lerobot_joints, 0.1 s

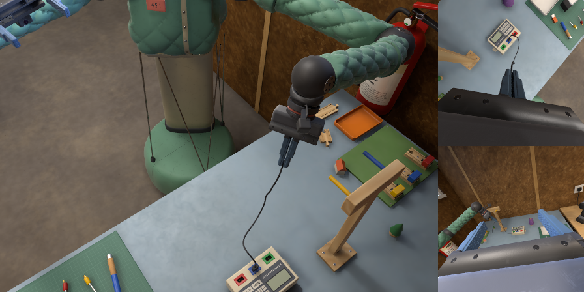R joints 59 58 -21 134 -103 50 28, 636 -198 569, 66 75 -7, 74 -67 -7, 110. L joints 75 59 -57 111 -100 87 24, 790 323 309, 39 -20 -90, -41 -91 2, 3. Torso joints 686. Camera 1290 169 1029, -60 0 -80, 0 100 0
{"right_j1.pos": 58.8, "right_j2.pos": 58.1, "right_j3.pos": -20.8, "right_j4.pos": 133.5, "right_j5.pos": -103.2, "right_j6.pos": 49.9, "right_j7.pos": 27.7, "right_grip.pos": 100, "left_j1.pos": 74.9, "left_j2.pos": 59.4, "left_j3.pos": -56.5, "left_j4.pos": 111.1, "left_j5.pos": -100.2, "left_j6.pos": 87.1, "left_j7.pos": 23.5, "left_grip.pos": 2, "t1.pos": 685.8}

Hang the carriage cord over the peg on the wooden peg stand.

{"right_j1.pos": 58.8, "right_j2.pos": 58.1, "right_j3.pos": -20.8, "right_j4.pos": 133.5, "right_j5.pos": -103.2, "right_j6.pos": 49.9, "right_j7.pos": 27.7, "right_grip.pos": 100, "left_j1.pos": 77.5, "left_j2.pos": 58.8, "left_j3.pos": -54.5, "left_j4.pos": 106.2, "left_j5.pos": -96.1, "left_j6.pos": 88.7, "left_j7.pos": 14.8, "left_grip.pos": 0, "t1.pos": 685.8}
